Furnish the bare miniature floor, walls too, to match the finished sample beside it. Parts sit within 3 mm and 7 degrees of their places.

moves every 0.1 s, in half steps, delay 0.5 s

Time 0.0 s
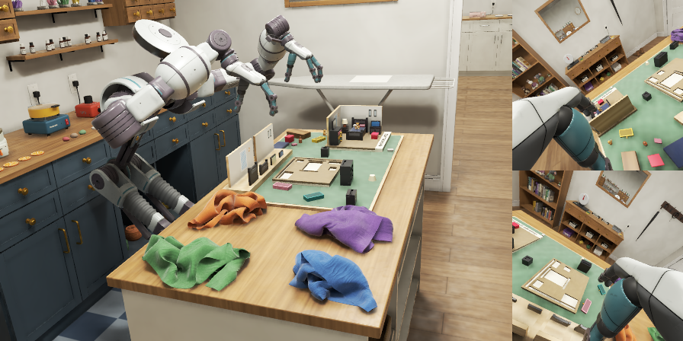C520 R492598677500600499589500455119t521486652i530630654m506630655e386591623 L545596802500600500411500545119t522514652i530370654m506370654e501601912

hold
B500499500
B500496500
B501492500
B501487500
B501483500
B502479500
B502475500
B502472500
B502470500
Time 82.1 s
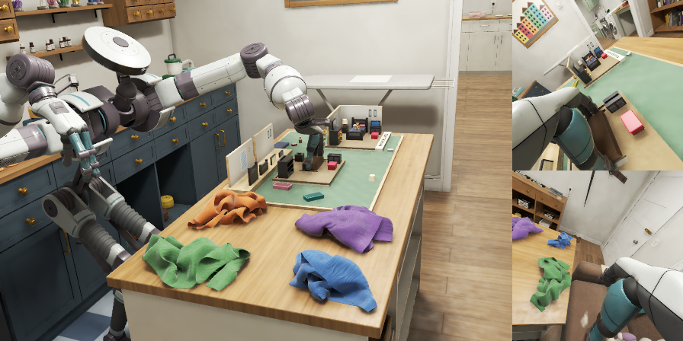C520 R384593534501600500567499426119t521486652i530630654m506630655e270599568 L543654694496600503462502408095t521500654i534385655m509385655e496569769

L503488498510500506500e498490476
L505472497516500512500e497484458
L503470496515498510500
L501484497508498507500
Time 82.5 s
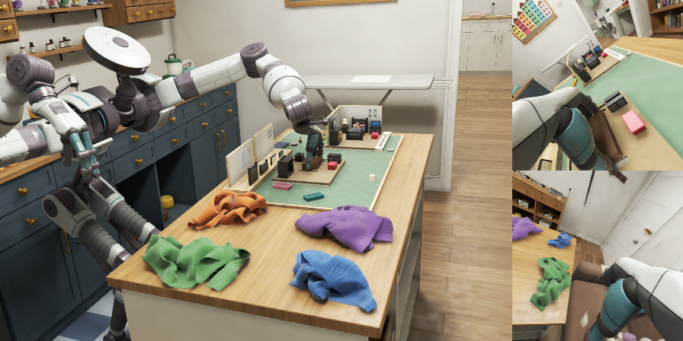C520 R384593534501600500567499426119t521486652i530630654m506630655e270599568 L542655695497600501462500408095t523501654i534385654m509386654e496569771

L500494500505500504500
hold
hold
hold
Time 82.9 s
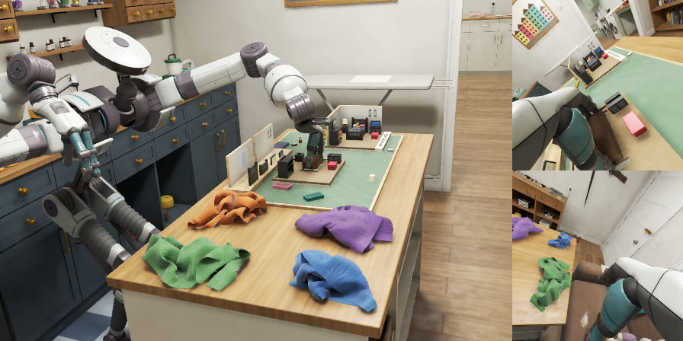C520 R385593534501600499567499426119t521486652i530630654m506630655e270599568 L543652695492599507462503408095t522500654i534385654m509385654e496567767

hold
L503498501506502503500
L503500501510502506500
L502508499507502505500
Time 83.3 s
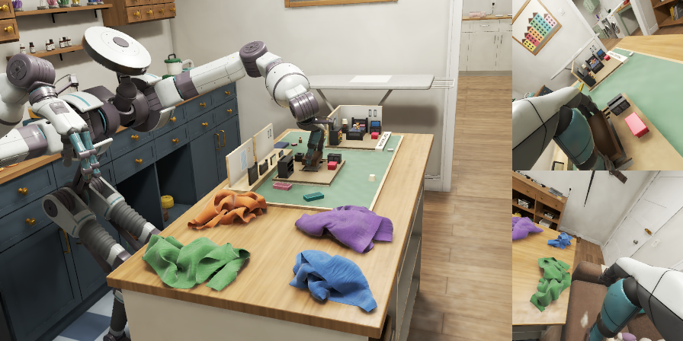C520 R385593534501600500567499426119t521486652i530630654m506630655e270599568 L543650695489599511462506408095t522500654i534385654m509385654e496567764

L500516500
L501518502
L501514502
L501508497
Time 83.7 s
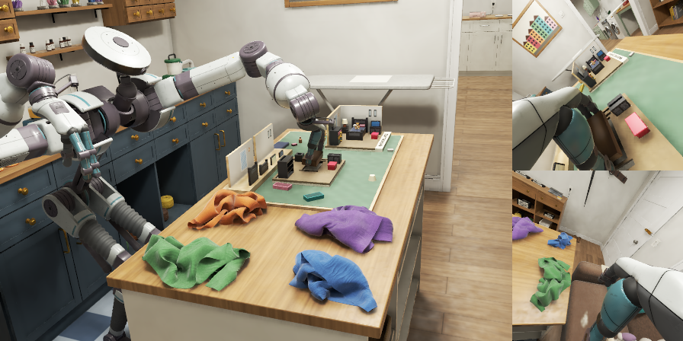C520 R384593534501600499567499426119t521486652i530630654m506630655e270599568 L543649695488598514461508408095t522500654i534385654m509385654e496567763

L500504496
L501502493
L503500494
L501502497495500496500
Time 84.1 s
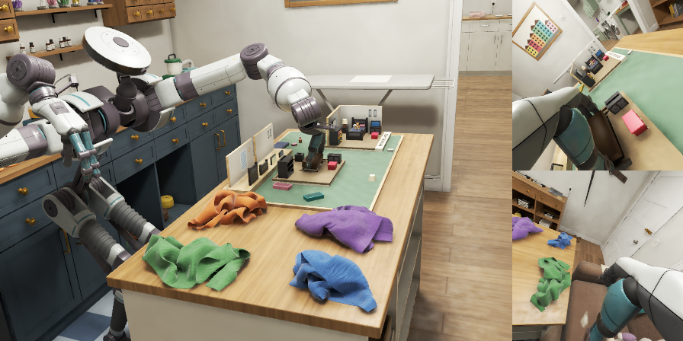C520 R385593534501600500567499426119t521486652i530630654m506630655e270599568 L543653695486598516461510409095t522500654i534385654m509385654e496569761

L498506501491500491500
L497508504488502491500
L496508505486502492500e500496532
L497510506487500493500e498494533
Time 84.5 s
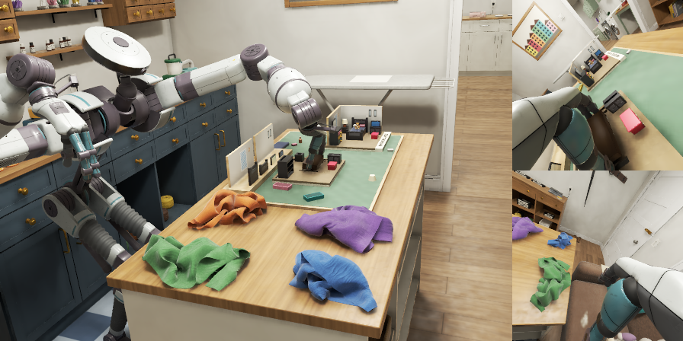C520 R385593534501600500567499426119t521486652i530630654m506630655e270599568 L543653694486598516461510409095t521500654i534385654m509385654e497570760

L497510506489500492500
hold
L498504501
hold
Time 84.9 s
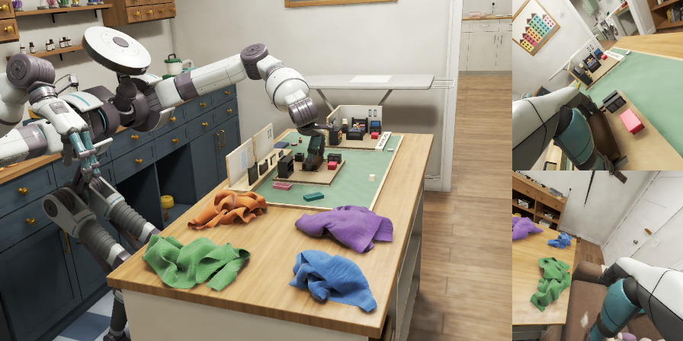C520 R384593534501600500567499426119t521486652i530630654m506630655e270599568 L543654694491599510461506408095t520500654i533385654m508385654e497570764

hold
hold
hold
hold
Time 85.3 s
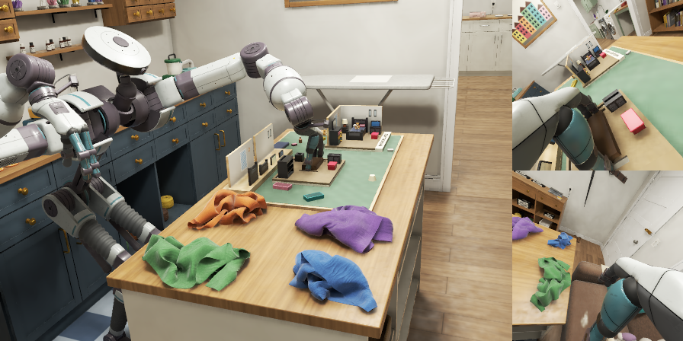C520 R384593534501600500567499426119t521486652i530630654m506630655e270599568 L543656695495600504461501408095t521500654i534385654m509385654e496569769

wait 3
Lt500491501i500505501m500505500
Lt500499500i500501500m500501500
Lt500501500i500499500m500499500
hold
Lt500501500i500499500m500499500
Li500499500m500499500
Lt500504500i500495500m500495500
Lt501506500i500493500m500493500
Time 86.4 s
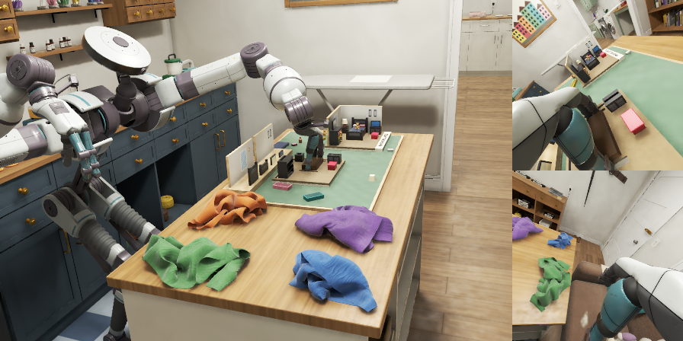C520 R385593534501600500567499426119t521486652i530630654m506630655e270599568 L543656695495600503461501408096t521501654i534384654m509384654e496569770

Lt501507499i500494500
Lt501507498
hold
Lt501504499
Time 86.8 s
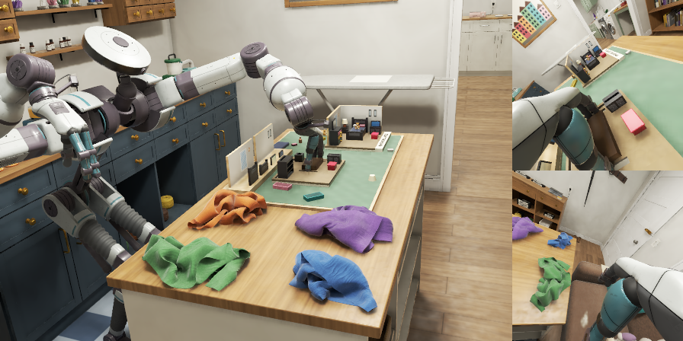C520 R384593534501600500567499426119t521486652i530630654m506630655e270599568 L543656695495600503461501408099t521503653i534383654m509383654e496569770

Lt500499501
Lt500497501
Lt500495501
L500498500t500496501
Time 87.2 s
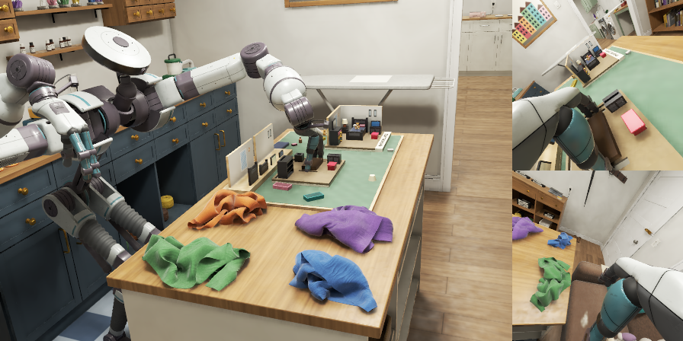C520 R385593534501600500567499426119t521486652i530630654m506630655e270599568 L543656695495600504461502408113t521510653i534376654m509376654e496569769

L500494500
L500486500
L500476500
L500466500
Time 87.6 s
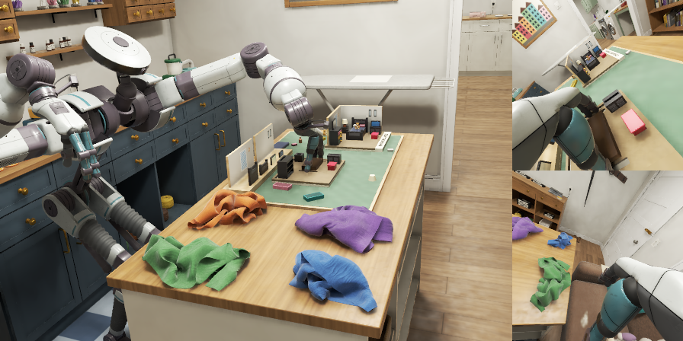C520 R385593534501600500567499426119t521486652i530630654m506630655e270599568 L543656695495600504461502408115t522512652i534376654m509376654e496569769

L500468500
hold
hold
hold
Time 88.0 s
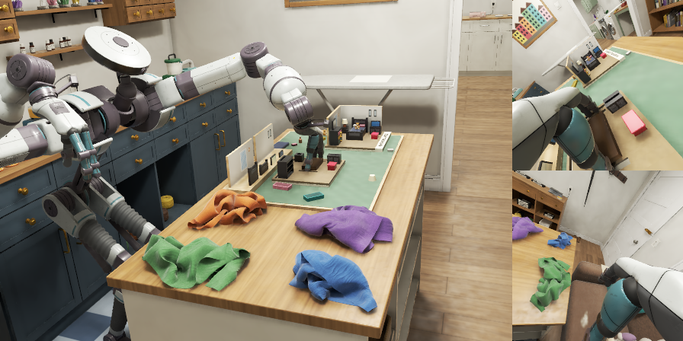C520 R385593534501600500567499426119t521486652i530630654m506630655e270599568 L543655695495600504461502408112t522508653i534376654m509376654e496568770

L500500500
hold
Lt499501500i498499500m500505500
Lt500502500i495498500m498526494
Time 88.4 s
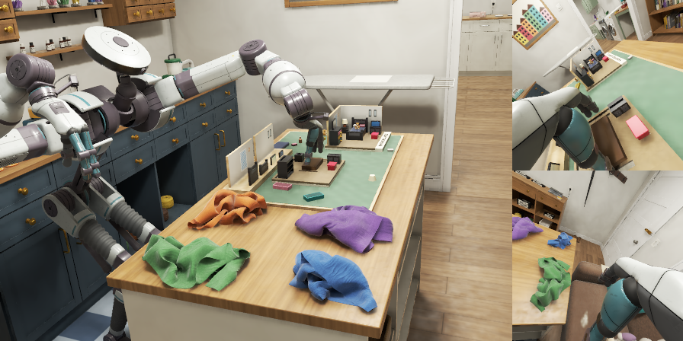C520 R384593534501600500567499426119t521486652i530630654m506630655e270599568 L543649695495600504461502408112t522508653i534376654m509376654e496566770

Lt500504499i492496499m498557472
Lt500504499i492496499m500558450
Lt500504499i493497499m502539448
Lm502515467
hold
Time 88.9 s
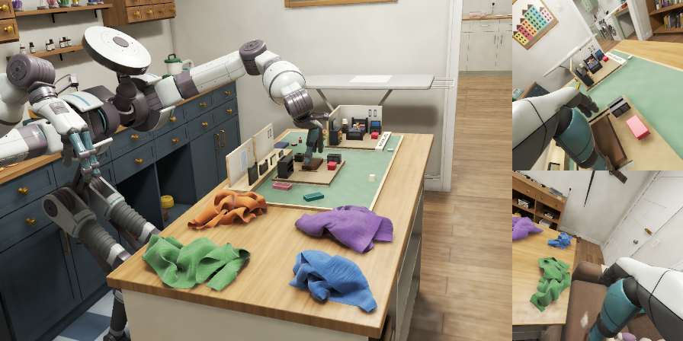C520 R385593534501600500567499426119t521486652i530630654m506630655e270599568 L543649695495600504461502408112t522508653i533375654m509377654e496566770

Lm500502495
L501500497t500499500i499502500
L497496483499504498500t500496501i499505501
L492494461498512497500t500492501i500507501e497490479
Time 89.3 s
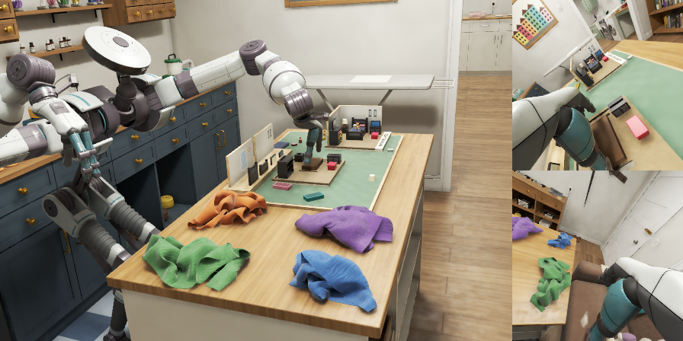C520 R385593534501600500567499426119t521486652i530630654m506630655e270599568 L543649695495600504461502408087t521513652i524370653m508441607e496566770

L487496432496522493500t500490501i500506500e497486461
L483500407495534491500t500489501i500506499e497490449
L477504389491546489500t499490500e497492449
L475508381488552486500t500489500e496494456
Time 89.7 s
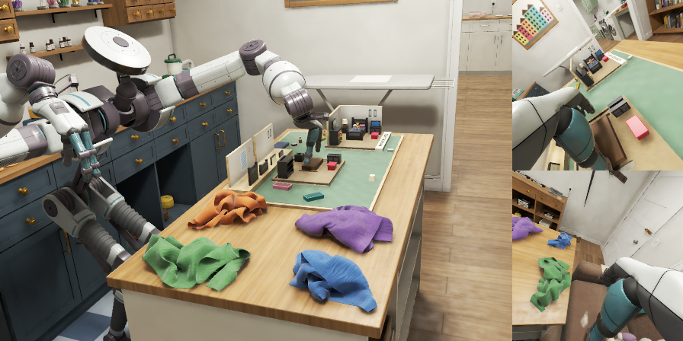C520 R385593534501600500567499426119t521486652i530630654m506630655e270599568 L543649695495600504461502408083t522513652i522373654m509446593e496566770

L476508378485556485500t500491500i500502499e497496465
L477508380483558486500t500496500i500502499e500506470
L480506385484554488500t500498500i500503500e500506475
L479508393485548490500i500503500e501510472
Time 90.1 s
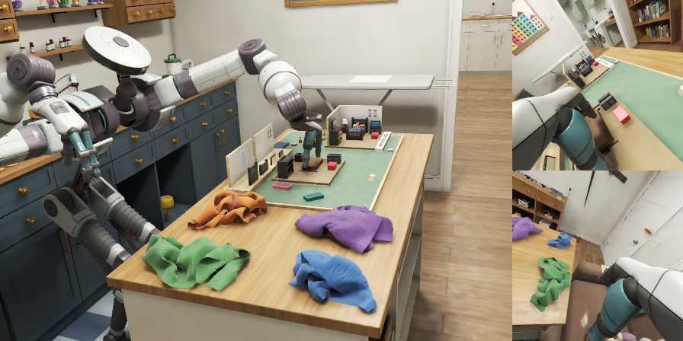C520 R385593534501600499567499426119t521486652i530630654m506630655e270599568 L540648682500600502447502415066t522503653i522386657m509446593e495564763

L483508409487536493500t500497500i500503500e501512472
L488512429489524497500t500501500i499500500e502516474
L495510457493514499500t500499500i500501500
L497510483t500501500
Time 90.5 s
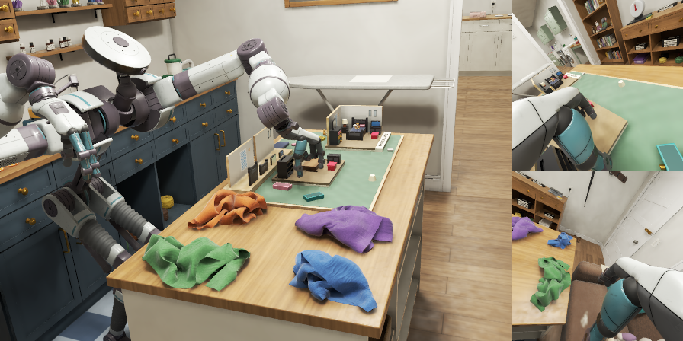C520 R385593534501600500567499426119t521486652i530630654m506630655e270599568 L535650653508599490416502446053t522492653i522390655m509446593e494564752

L498508497497502499500i500501500
L499504498
hold
hold
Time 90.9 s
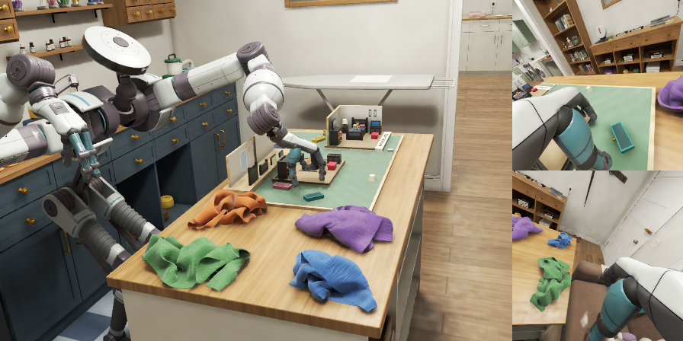C520 R385593534501600500567499426119t521486652i530630654m506630655e270599568 L532652635509598482406502467051t522491653i521392655m509446593e494566746

hold
L508522482499498498500
L514538467499496498500
L510538472
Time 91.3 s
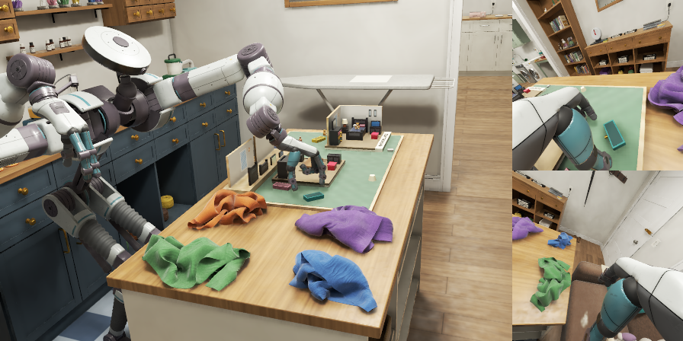C520 R385593534501600500567499426119t521486652i530630654m506630655e270599568 L532653633509598480405502469051t522491653i521393655m509446593e495567746

L505520488
L500508500
L499506503
hold
hold
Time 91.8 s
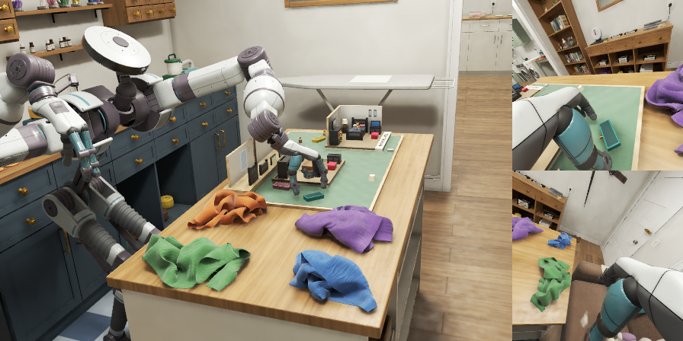C520 R384593534501600499567499426119t521486652i530630654m506630655e270599569 L533657630510598480405503467051t522491653i521393655m509446593e495571742

L500504500t498500500
L499502503502498499500e497494495
Le497494495
hold
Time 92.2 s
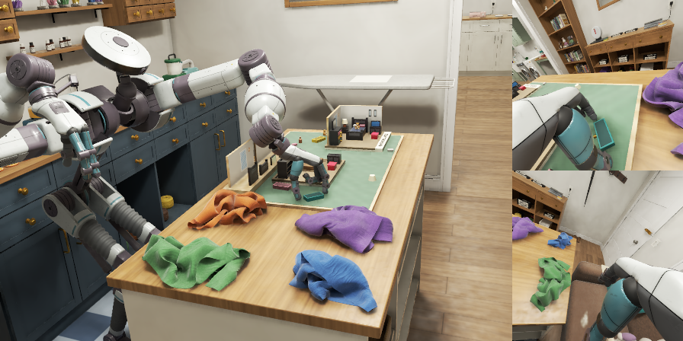C520 R384593534501600499567499426119t521486652i530630654m506630655e270599568 L533659629510597480406502467051t523491653i521393655m509446593e495572740

hold
hold
Lt499497500i500502500
Lt499496500i500504500
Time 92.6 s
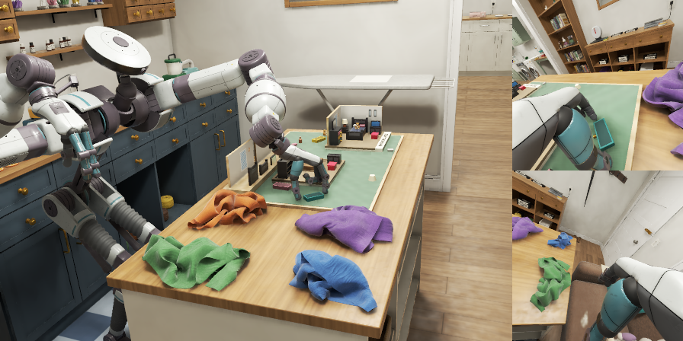C520 R385593534501600500567499426119t521486652i530630654m506630655e270599568 L533659629509598480406502466051t522491653i521393655m509446593e495572740

hold
Lt499496500i500504500
L501502502t499496500i500504500
Li500504500
Lt499496500i500505500
Lt499495500i500505500
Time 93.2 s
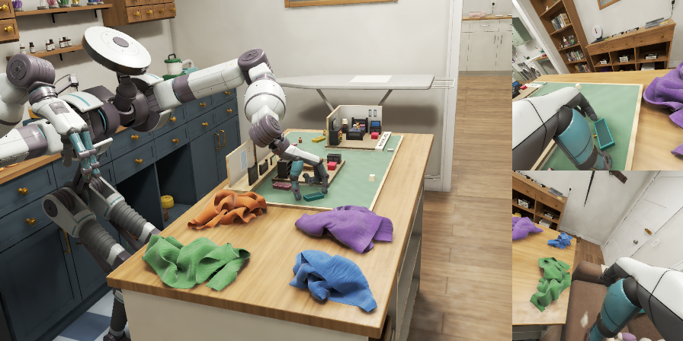C520 R384593534501600500567499426119t521486652i530630654m506630655e270599568 L533659629510598480406502466049t522490653i521395655m509446593e495572740

Li500505500
Li500505500
Lt499495500i500506500
Li500506500
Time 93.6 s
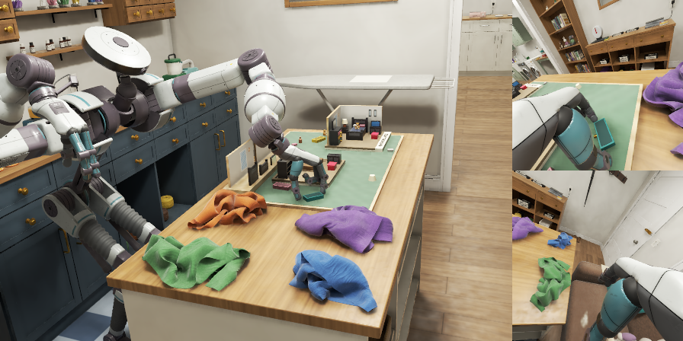C520 R384593534501600500567499426119t521486652i530630654m506630655e270599568 L533659629510598480406502466046t522489653i521400655m509446593e495572740

Lt499499500i500502500
Lt500491500i501508499m500500499
Lt500482499i502515497m500500496
Lt501476497i503521495
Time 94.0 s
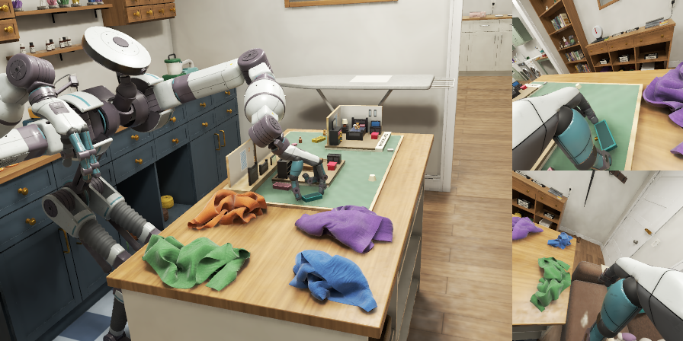C520 R384593534501600500567499426119t521486652i530630654m506630655e270599568 L533659629510598480406502466041t522488654i521406655m509446593e495572740

L501494506500504500500t501476497m500500496
L501476511502510499500t501475497i503521496m500500496
L501464522503528498500i503521495m500500496e500470550
L496466539507552501500m500500496e505472587
L496478550510570501500i503522495m500500496e507482611
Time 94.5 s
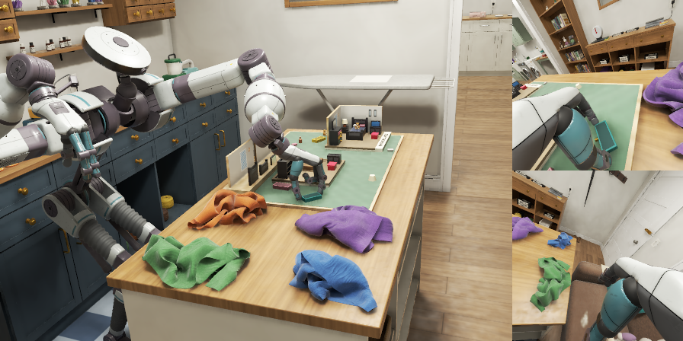C520 R384593534501600500567499426119t521486652i530630654m506630655e270599568 L533659629510598480406502466039t522488654i522410655m509446591e495572740

L496488555512580500500e504492619
L497496552511584499500m500500496e502502618
L497496548510584497500e499510606
L494496542510580497500e496510591
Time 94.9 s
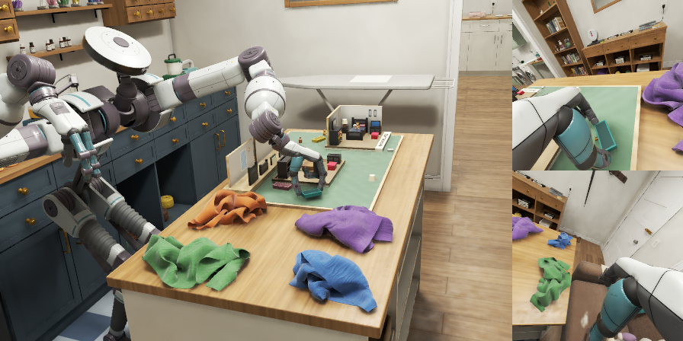C520 R385593534501600500567499426119t521486652i530630654m506630655e270599568 L533655632507598481402504480038t522486653i522410655m509446585e495567750

L493498541507576496500m500498499e495512574
L494498538506572494500e495514565
L497498536506566494500e496518555
L496498534504564495500e498526549
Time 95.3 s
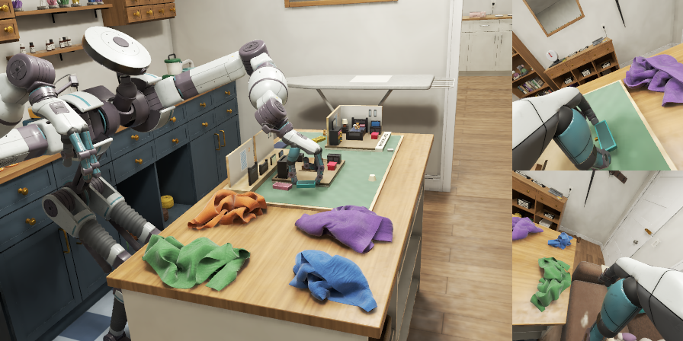C520 R385593534501600500567499426119t521486652i530630654m506630655e270599568 L532652642500599488405504529038t522486653i522410655m509446581e496566768

L494498535503562494500e501548552
Re502500499 L495500537503562494500e507586553
L496498541503564494500e508610548
L495500544502562495500e504604541
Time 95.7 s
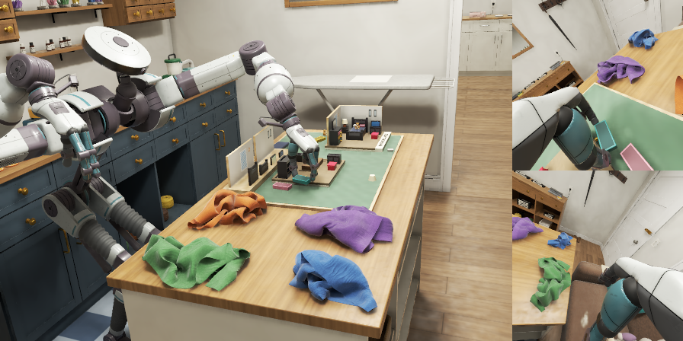C520 R384593534501600500567499426119t521486652i530630654m506630655e270599568 L530652650500600495435503576038t522486653i522410655m509444579e495568784

L496500546502558495500e499568530
Re500498500 L495502540500550496500e497538520
L495506532500538496500
L498514522501524497500
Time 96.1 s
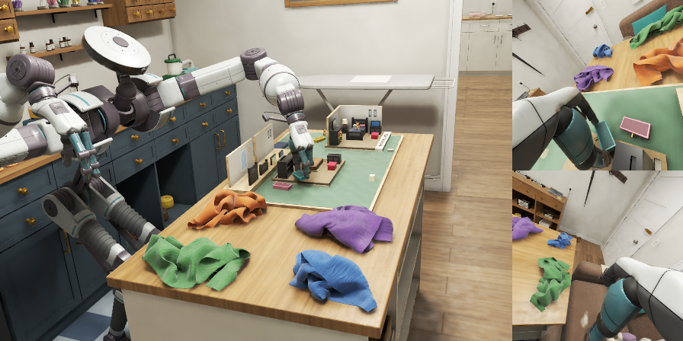C520 R384593534501600500567499426119t521486652i530630654m506630655e270599568 L529651658505600498474503597039t522486653i522410655m509444579e495578794

L500508509
L499508503501504502500
L498504501
hold
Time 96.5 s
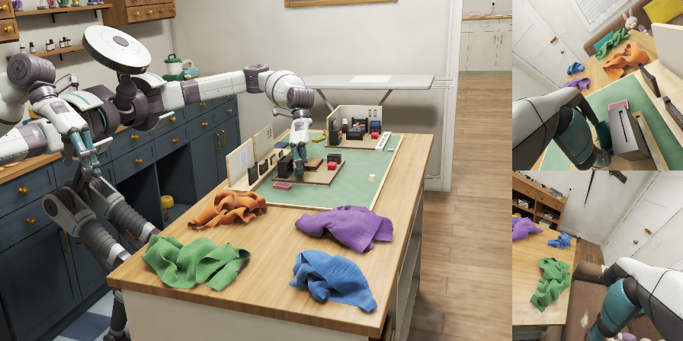C520 R385593534501600499567499426119t521486652i530630654m506630655e270599569 L529651667509600496516502599039t522486653i522410655m509444579e495593801

hold
hold
L500498496504504503500t503477497
L499498489505506504500
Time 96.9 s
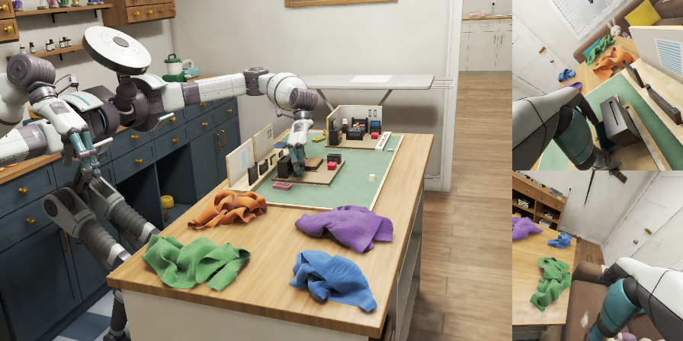C520 R385593534501600500567499426119t521486652i530630654m506630655e270599568 L529653670510599495527502596039t522486653i522410655m509444579e495596802

L493498492
L488502502
L486500508
L490500508
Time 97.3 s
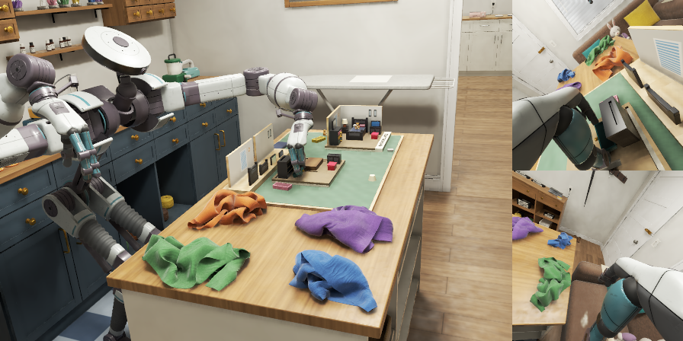C520 R385593534501600500567499426119t521486652i530630654m506630655e270599568 L528653670509599496527502596039t522486653i522410655m509444579e495596802

L497498502502502503500
L500498500503502510500
L502502499506500524500
L504508500510498535500e511508462
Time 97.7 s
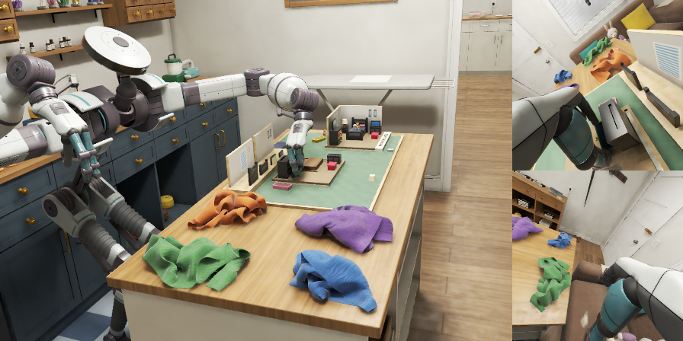C520 R385593534501600500567499426119t521486652i530630654m506630655e270599568 L526653669508600497529500596039t523486653i522410655m509444579e496596800

L504508500509500529500
L504504503503502514500
L497502504501506506500
L495500503502512503500
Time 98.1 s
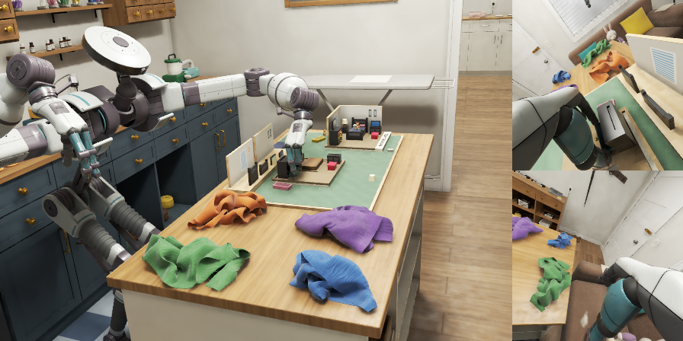C520 R385593534501600500567499426119t521486652i530630654m506630655e270599568 L525653669503600499530501595039t523486653i522410655m509444579e496597800

L495500498502514503500
L496502497502512503500
L496502497t500477497
hold
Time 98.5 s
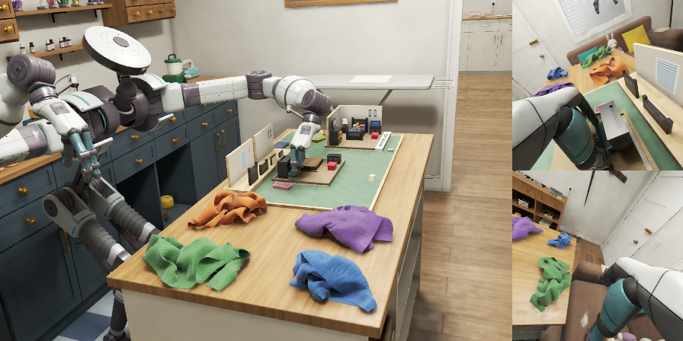C520 R385593534501600500567499426119t521486652i530630654m506630655e270599568 L525654670486599503530501595039t523486653i522410655m509444579e498598794

hold
hold
hold
hold
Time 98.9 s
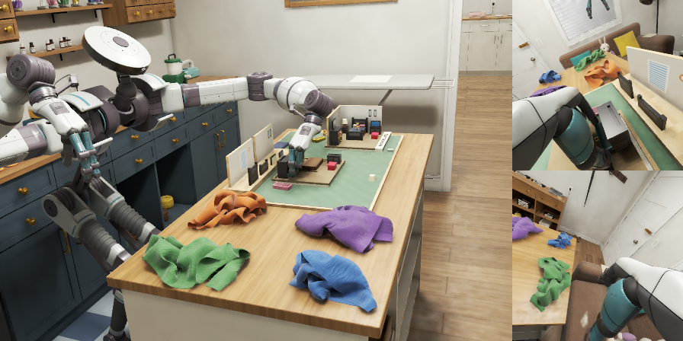C520 R385593534501600500567499426119t521486652i530630654m506630655e270599568 L524654670484598506539501592039t523486653i522410655m509444579e498600791

hold
L502502499
hold
hold
hold
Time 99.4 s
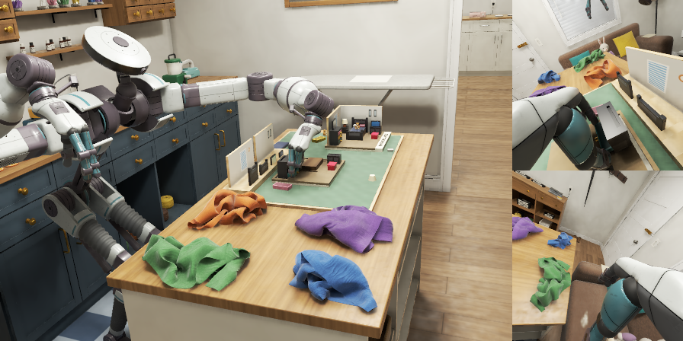C520 R385593534501600500567499426119t521486652i530630654m506630655e270599568 L524654670484598506539501592039t522486653i522410655m509444579e498600790

L497500502500504500500
L492500502501504502500
L489502501502504503500
L489502501502504503500
hold
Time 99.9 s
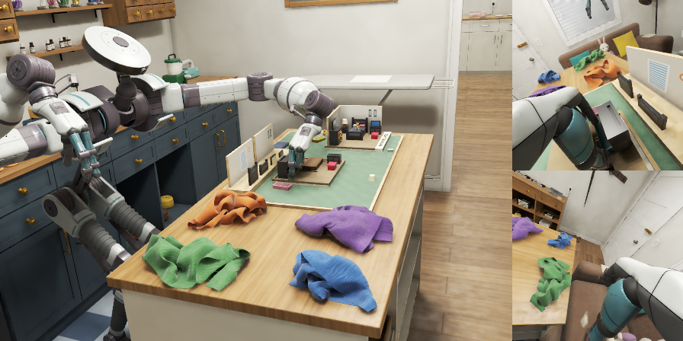C520 R385593534501600500567499426119t521486652i530630654m506630655e270599568 L524654670484598506539501592039t522486653i522410655m509444579e499600790

hold
hold
Lt501488499i502511498
Lt500501500i500501500
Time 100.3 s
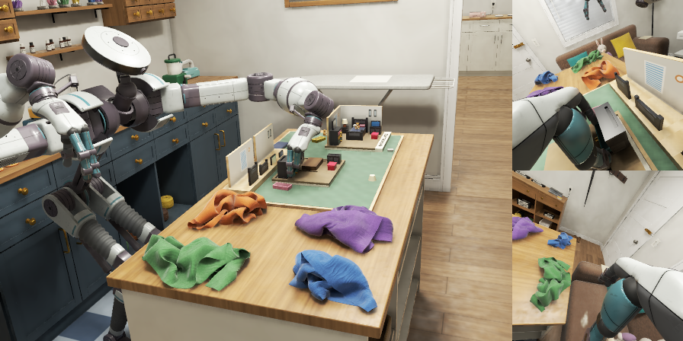C520 R385593534501600500567499426119t521486652i530630654m506630655e270599568 L522655670482598507542501591039t522486653i522410655m509444579e499600790

Li500499500
hold
Lt500499500i500499500
Lt500501500i500499500
Lt500504500i499495500m500500501
Lt500507500i500488500m500501506
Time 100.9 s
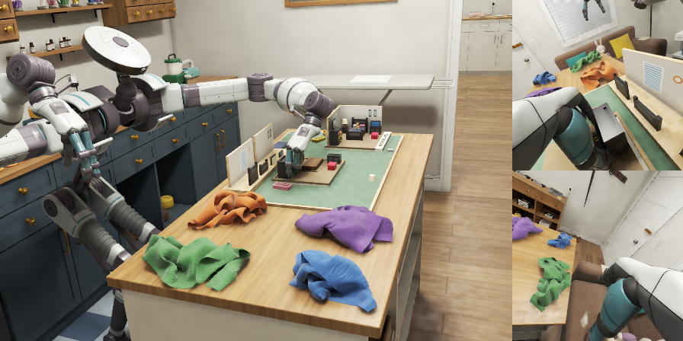C520 R385593534501600500567499426119t521486652i530630654m506630655e270599568 L522655670482598507542501591041t522488653i522409655m509444579e499601790

Lt499504500m500502509
Lt499500500i500494500m500502509
L506498499500498500500t499497500m500500507
L517498493499494503500t500496500m500500505
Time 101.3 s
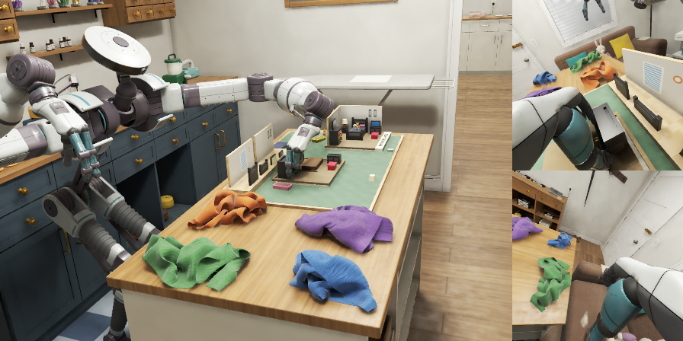C520 R385593534501600500567499426119t521486652i530630654m506630655e270599568 L522655670482598507542501591043t522489653i522407655m509444579e499601790

L524498486499494503500t500496500
L527502483m500500502e507496471
L521502472t500498500
L508502457
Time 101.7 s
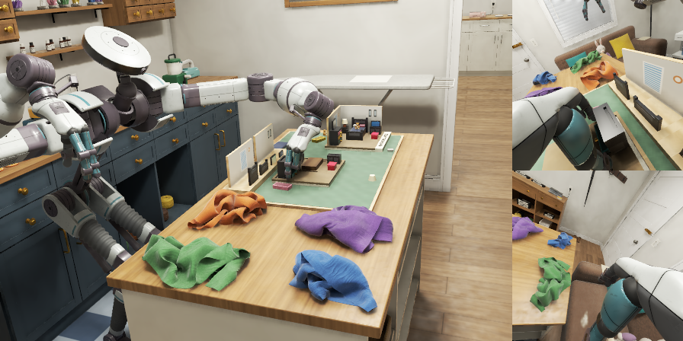C520 R385593534501600500567499426119t521486652i530630654m506630655e270599568 L522655670482598508542501591051t521493653i521396655m509446589e499601790

L496504452
L488504458
L485502476
L480500497e499492507
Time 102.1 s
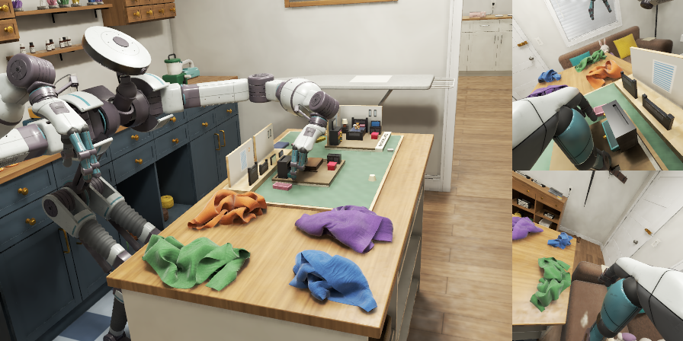C520 R385593534501600499567499426119t521486652i530630654m506630655e270599568 L527655667480598507539502592047t521489653i521396655m509446593e499601786

L474498510
L466498517
L470500512
L483500507
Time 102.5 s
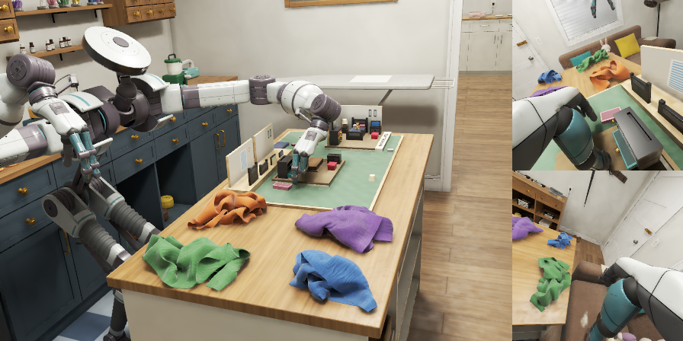C520 R385593534501600500567499426119t521486652i530630654m506630655e270599568 L526655658480598507539501592047t521488653i521396655m509446593e501601778

L500498500
L509496495
L510496494
L510498497
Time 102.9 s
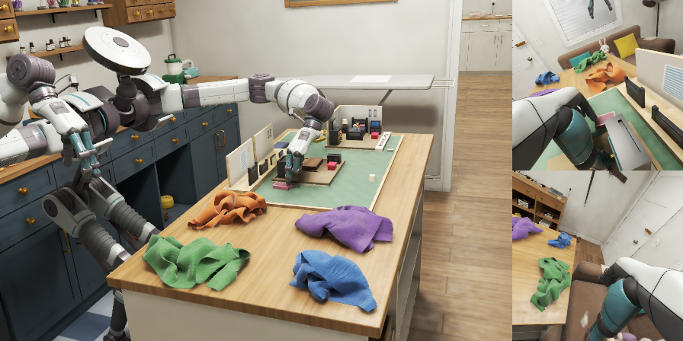C520 R385593534501600500567499426119t521486652i530630654m506630655e270599568 L520655660481598507539501592047t521488653i521396655m509446593e500600781

hold
L502500499
hold
hold
